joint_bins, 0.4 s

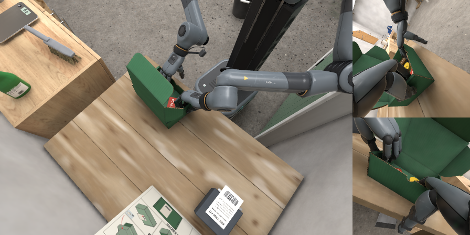R joints 17 31 -58 104 -7 -60 74, 518 -35 16, 10 14 -98, 99 1 10, 90, tips 16 -6 124, 28 100 125, 6 100 125, -17 100 121. L joints 29 48 -45 102 70 -47 -54, 575 117 55, 35 -1 -94, -5 100 -3, 4, tips 17 -37 123, 24 -56 125, 6 -58 124, -14 -60 120. Torso joints 710. Base. Camera 783 318 754, -20 -27 -94, -76 65 -2

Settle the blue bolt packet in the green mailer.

127 127 127 129 127 127 128 255 128 123 126 129 133 127 128 133 128 128 133 128 128 128 128 128 128 128 128 0 128 128 128 128 128 128 128 128 128 128 128 128 128 128 128 128
